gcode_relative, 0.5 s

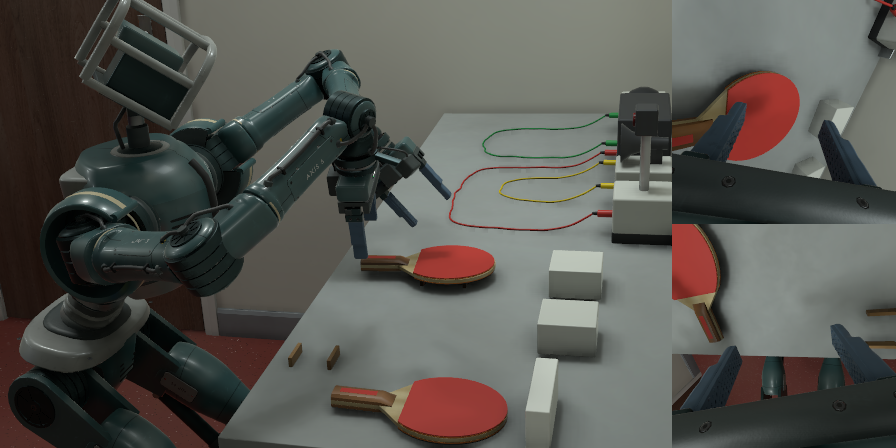R 457 -99 167, -2 26 -97, 9 -96 -26, 89. L 497 170 114, 64 6 -77, 77 6 64, 72. Base. Camera 871 -1484 723, -30 89 -35, 95 29 -7

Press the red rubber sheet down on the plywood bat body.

T1 G91 G1 X-5.7 Y-2.9 Z5.8 A0.0 B0.0 C0.0 S109.8
T2 G91 G1 X-33.6 Y31.0 Z26.6 A-0.2 B-0.2 C0.4 S110.0
